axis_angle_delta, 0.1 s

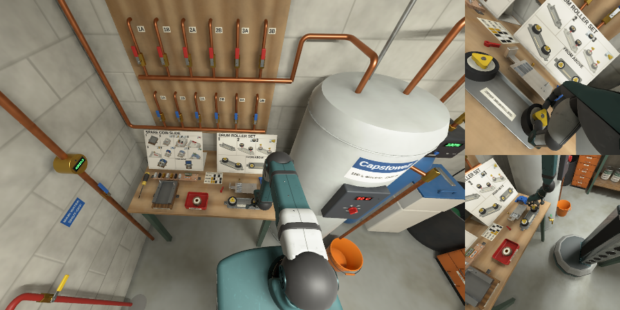R 542 -32 40, 0 0 -100, 100 -10 0, 16, tips 18 25 108, 17 66 108, 6 45 62. Camera 18 166 1106, 66 -6 -75, -9 -100 0

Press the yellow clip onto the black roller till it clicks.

position: 0.0 -0.1 0.5; gripper: 3.6; thumb: -0.3 -1.5 0.7; index: -0.3 2.1 0.9; middle: 0.0 -0.1 0.6
